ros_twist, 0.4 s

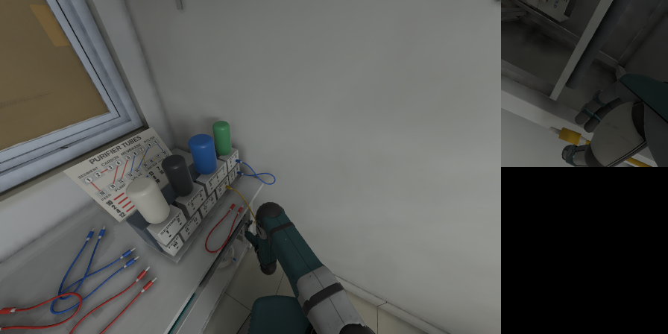R 519 268 501, 98 -5 -19, 9 98 17, 30, tips 15 24 124, 21 69 125, 4 69 125. Base. Camera 22 190 1397, 73 15 -66, 20 -98 0

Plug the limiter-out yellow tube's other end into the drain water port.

twist: {linear: {x: 0.020, y: -0.002, z: 0.004}, angular: {x: 0.00, y: 0.00, z: -0.03}}
gripper: {position: 0.030}
thumb: {thumb_x: 0.000, thumb_y: 0.000, thumb_z: 0.000}
index: {index_x: 0.000, index_y: 0.000, index_z: 0.000}
middle: {middle_x: 0.000, middle_y: 0.000, middle_z: 0.000}
cmd_vel: {linear: {x: 0.000, y: 0.000}, angular: {z: 0.000}}
